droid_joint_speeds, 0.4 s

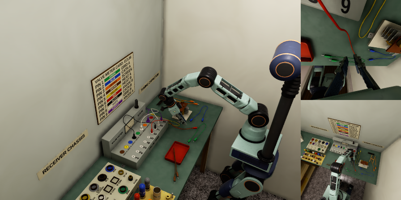R joints -17 53 -16 83 -5 72 -28, 488 -18 88, -41 -32 -86, 59 -81 2, 23. Torso joints 380. Base. Camera -104 1265 1226, 47 -68 -56, -83 -56 0

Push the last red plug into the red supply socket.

[0.07, 0.45, -0.04, -0.39, -0.13, 0.41, -0.07, 0.83, 0.000, 0.000, 0.000, 0.000]
